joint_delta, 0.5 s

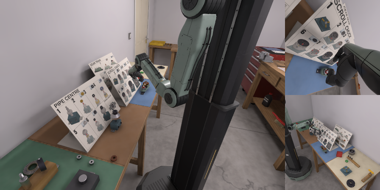R joints 86 1 112 -14 -69 -26, 55 -524 178, -46 -17 -87, 33 -94 1, 19, tips 22 30 129, 23 83 130, 8 53 90, -13 48 80. Torso joints 838. Base. Camera 549 441 654, -43 -76 -49, -88 47 3

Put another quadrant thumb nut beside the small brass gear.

R305388626406456596501t500500500i500500500m500500499r500500500 B500500500
